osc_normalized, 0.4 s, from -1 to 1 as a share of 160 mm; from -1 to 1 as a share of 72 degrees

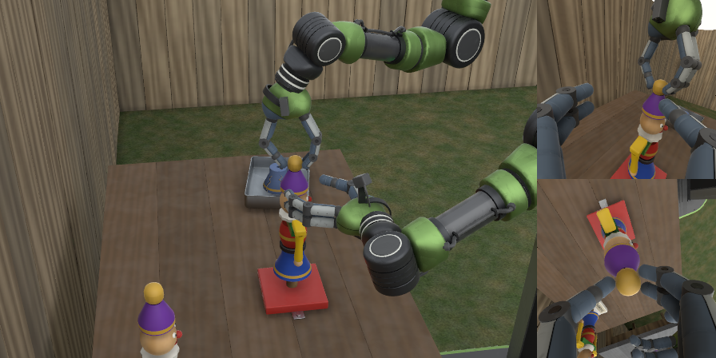R 557 3 322, -10 20 -97, -96 23 15, 27, tips 0 -22 144, 12 22 146, -12 24 146. L 549 120 327, 62 -79 0, -79 -62 0, 75, tips 0 47 145, 12 -46 147, -12 -46 147. Base. Camera 774 1148 991, -12 -84 -52, -99 14 0

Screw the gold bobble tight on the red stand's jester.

[0.010, 0.002, 0.000, -0.004, -0.002, 0.181, 0.68, 0.000, 0.013, 0.004, 0.000, 0.015, 0.001, 0.000, 0.016, 0.001, 0.000, 0.000, 0.000, 0.000, 0.000, 0.000, -0.21, 0.000, 0.000, 0.000, 0.000, 0.000, 0.000, 0.000, 0.000, 0.000, 0.000, 0.000, 0.000]
